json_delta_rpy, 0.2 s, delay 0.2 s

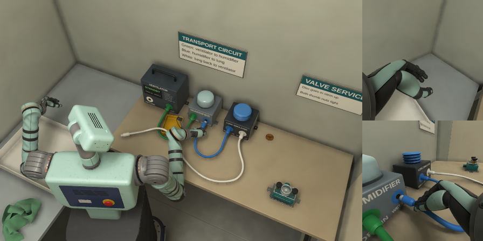R 462 -414 59, 72 -20 -66, -24 -97 3, 1, tips 12 29 107, 19 37 104, 6 49 107. L 462 318 250, 44 -61 -66, -70 -70 17, 23, tips 13 -21 104, 20 -57 106, 5 -57 105. Base. Camera -617 -410 1569, 60 6 -80, 6 -100 -3

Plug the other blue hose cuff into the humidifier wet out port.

{"right": {"position": {"x": 2.4, "y": 0.2, "z": 0.8}, "rotation": {"roll": -0.2, "pitch": -0.6, "yaw": 0.8}, "grip": 0.00}}
